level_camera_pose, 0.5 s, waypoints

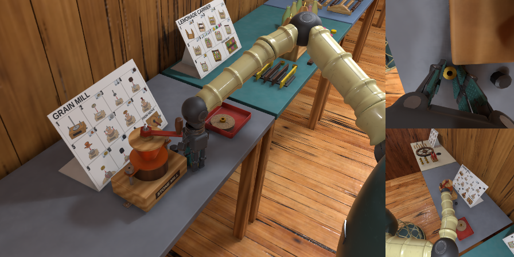R 9 885 890, 0 100 0, -58 0 81, 27. Base. Camera 903, 0 63 77, 100 0 0
R502721472500600500442500581027 B500500500

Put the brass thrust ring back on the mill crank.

R502709472500600500442500581001
